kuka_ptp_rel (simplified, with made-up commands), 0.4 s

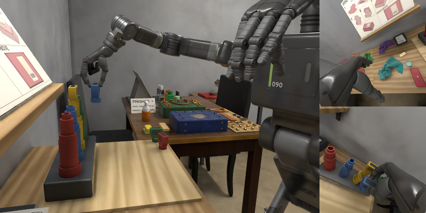R joints 110 66 -98 90 69 -74 51, 539 -446 314, 0 0 -100, 90 -43 0, 20, tips 15 28 124, 23 63 126, 5 63 125, -10 42 56, -22 42 51. L joints 99 41 -64 110 71 -102 61, 467 159 406, 0 0 -100, -100 0 0, 96, tips 15 12 123, 21 -106 124, 4 -106 125, -13 -107 122, -28 -104 102. Torso joints 335. Base. Camera 821 406 434, -54 -81 -22, -84 55 2

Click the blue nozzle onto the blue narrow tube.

R: PTP_REL {A1 -1.20, A2 -14.24, A3 3.13, A4 -16.97, A5 3.01, A6 -0.04, A7 -6.34}
R: GRIP(4.9)
R: SET_ring({ring_x 0.4, ring_y 1.7, ring_z -0.4})
